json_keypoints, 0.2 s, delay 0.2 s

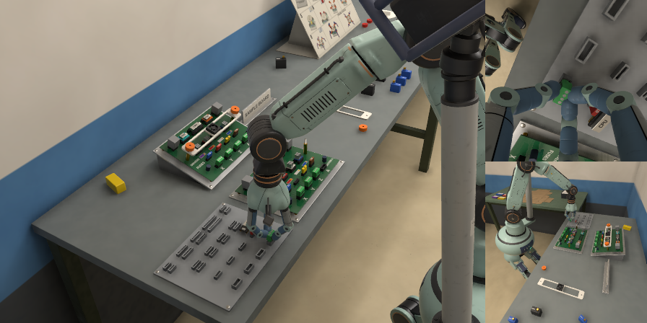R 278 330 28, -1 1 -100, 95 31 0, 5, tips 0 -15 145, 5 7 143, -5 7 142. Base. Camera -335 869 820, 64 -50 -59, -64 -76 -6
{"arm": {"points": [279.3, 327.8, 148.0, 266.1, 325.6, 28.1, 290.3, 333.4, 28.0], "thumb": [0.0, -14.6, 145.1], "index": [5.5, 7.0, 142.5], "middle": [-4.7, 7.1, 142.3]}, "base": [0.0, 0.0, 0.000]}

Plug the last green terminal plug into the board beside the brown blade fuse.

{"arm": {"points": [279.2, 327.6, 162.1, 252.6, 321.1, 42.2, 303.5, 337.5, 42.0], "thumb": [0.0, 17.9, 122.6], "index": [-24.5, -14.4, 111.1], "middle": [24.8, -14.8, 110.7]}, "base": [-0.1, -0.1, 0.000]}
